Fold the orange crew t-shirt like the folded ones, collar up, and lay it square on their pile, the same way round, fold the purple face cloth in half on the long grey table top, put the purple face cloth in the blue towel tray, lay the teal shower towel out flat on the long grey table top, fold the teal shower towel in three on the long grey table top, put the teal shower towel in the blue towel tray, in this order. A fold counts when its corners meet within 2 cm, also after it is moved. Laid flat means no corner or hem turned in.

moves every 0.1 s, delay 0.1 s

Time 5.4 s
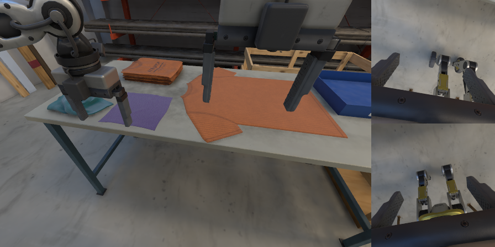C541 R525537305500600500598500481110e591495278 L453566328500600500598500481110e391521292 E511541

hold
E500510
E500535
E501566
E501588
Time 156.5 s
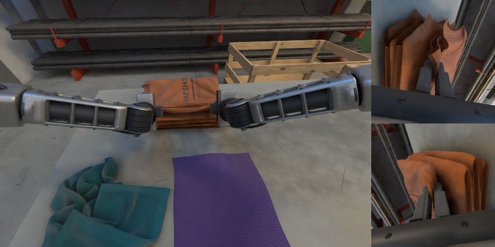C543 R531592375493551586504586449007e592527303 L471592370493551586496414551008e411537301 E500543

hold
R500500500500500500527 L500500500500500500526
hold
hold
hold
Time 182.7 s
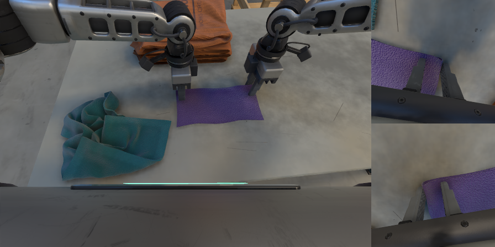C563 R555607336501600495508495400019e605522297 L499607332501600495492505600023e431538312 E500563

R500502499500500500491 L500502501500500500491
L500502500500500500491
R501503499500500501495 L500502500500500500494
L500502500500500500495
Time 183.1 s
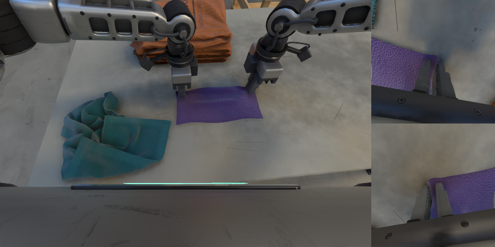C563 R555607336500600496508496400007e606522297 L499607332501600495492505600009e432538312 E500563

R501504499499500500497
L499503499500500500497
hold
R502504499 L499504500
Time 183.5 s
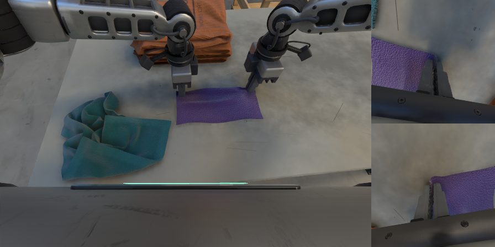C563 R555606336500600495508495400005e606522297 L499606332501600496492504600004e431537312 E500563

R502504499499500499497 L499503500
R502504500 L499502499499500501497
L499503500
R502504500500500500500
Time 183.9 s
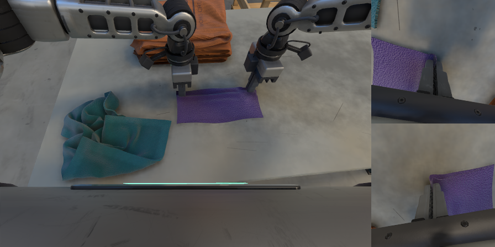C563 R555606336500600494508494401003e605522297 L499606332501600495492505600003e432537313 E500563

hold
L499503500
hold
hold
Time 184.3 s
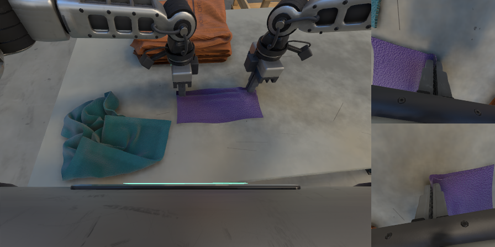C563 R555606336500600495509495401003e605522297 L500606332501600495492505600003e432537313 E500563

L498504501
R502500501 L498500501
R503492501 L497493501
R503483500500501499500 L496485500
R501475499501501499500 L498477499501500500500
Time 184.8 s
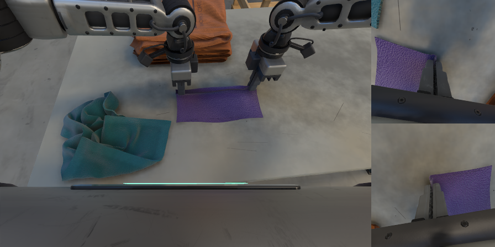C563 R555602336500600495508495400003e606520295 L499602331501600495492505600003e431535312 E500563

R501472497 L499472497
R502471494501500500500 L500471493501500501500
R502471491502500500500 L500471491502500501500
R502471489502500500500 L500471489502500501500
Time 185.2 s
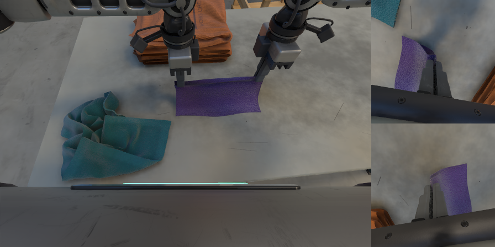C563 R556589333500600497508497400003e610515291 L499589329501600498492502600003e429528312 E500563

R501472490502500500500 L500473489501500501500
R501474492 L501474492501501501500
R500476495502501500500e503489492 L499475495503501501500
R498476499505501500500e502487492 L497476498505501501500
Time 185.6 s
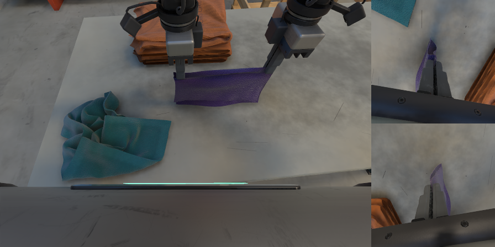C563 R556577330500600500507501400003e613510286 L499577325500600501493499600003e428522311 E500563

R494477500507501500500 L494478501506501500500
R490478501507502500500 L489478502507502500500
R486479502507502500500 L484478503507502501500
R482479502507502500500 L481479504507502501500
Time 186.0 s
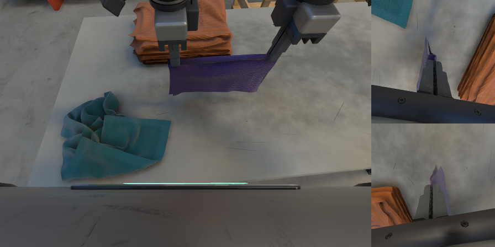C563 R552567330499599511505511401003e612506285 L494567326500599512495488599003e423515309 E500563

R478480501507502500500 L478480505507502501500
R475481501507502500500 L474481505507502501500
R472481502508502500500 L472482506507502501500
R469482503508502500500e478482510 L470482508507501500500
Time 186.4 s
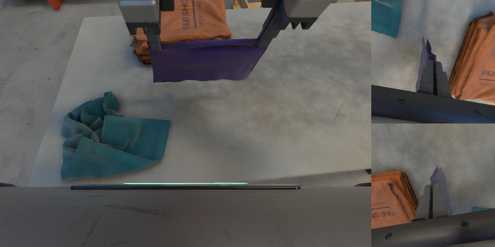C563 R541558331500598522502522403003e606500288 L484558328500597522498478597003e413512304 E500563

R472486503506501500500e478483509 L472485508506501500500
R479490503504501500500 L478490507505501501500
R487494502503501500500 L487494505503501501500
hold
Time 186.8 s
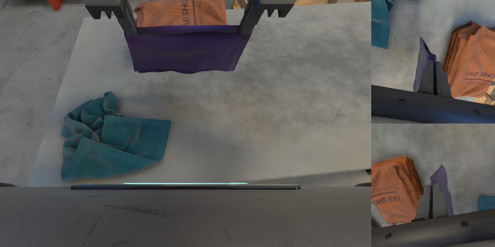C563 R531553332500596529500529404003e599494291 L474553331500596529500471596003e405511298 E500563

hold
L500500500
hold
hold
